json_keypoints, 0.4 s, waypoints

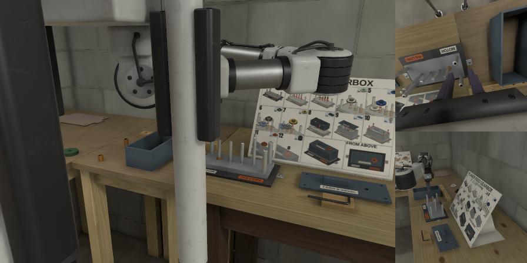R 551 22 130, 0 1 -100, -1 100 0, 33. Base. Camera -257 -343 399, 86 41 -31, 42 -91 -1
{"arm": {"points": [551.0, 21.0, 250.3, 551.5, -4.8, 130.2, 551.2, 47.9, 130.4]}, "base": [0.0, 0.0, 0.000]}

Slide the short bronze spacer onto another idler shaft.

{"arm": {"points": [501.9, 165.2, 236.8, 501.2, 139.2, 116.7, 500.9, 192.0, 116.9]}, "base": [-0.1, 0.0, 0.000]}
